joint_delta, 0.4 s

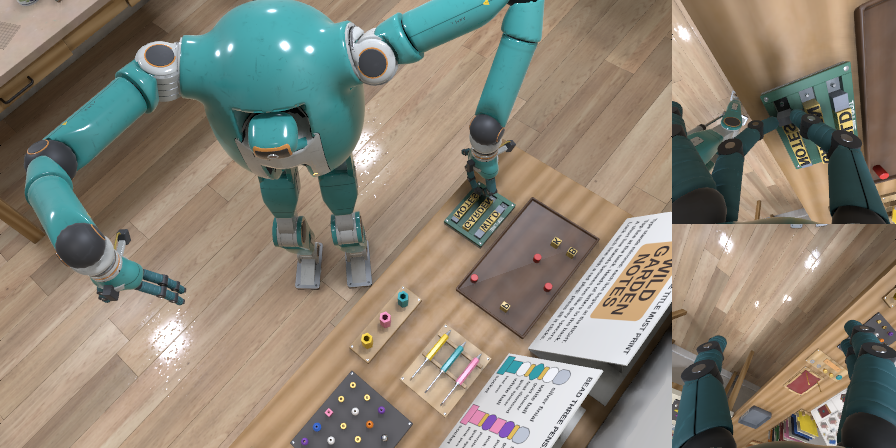R joints 98 56 -59 74 -84 110 132, 529 -228 339, 0 0 -100, 0 100 0, 126, tips 0 -75 146, 12 74 147, -12 74 147. L joints 42 124 -87 137 -108 35 60, 162 479 47, 3 4 -100, 91 42 5, 57, tips 0 15 146, 12 -104 128, -12 -13 148. Torso joints 485. Base. Camera 910 274 1361, -45 -11 -89, 0 99 -12

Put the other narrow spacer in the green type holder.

L499490495503464501548486t500495498i500500501m500508497 B500500500
